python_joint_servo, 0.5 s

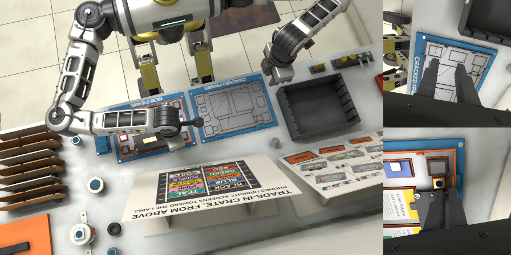R joints 82 30 -77 107 -94 101 156, 404 -83 25, 0 0 -100, 98 18 0, 7. L joints 122 70 -102 130 -69 97 -30, 310 255 111, 0 0 -100, 100 -1 0, 25. Torso joints 234. Base. Camera 668 -67 989, -29 5 -96, 25 97 -2
right.servo_j([1.428, 0.520, -1.342, 1.870, -1.649, 1.758, 2.720])
right.gripper.move(0.007)
left.servo_j([2.137, 1.215, -1.777, 2.273, -1.209, 1.697, -0.516])
left.gripper.move(0.025)
torso.move(0.234)
base.move(0.000, 0.000, 0.000)

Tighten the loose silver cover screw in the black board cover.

right.servo_j([1.432, 0.522, -1.348, 1.871, -1.646, 1.752, 2.441])
right.gripper.move(0.022)
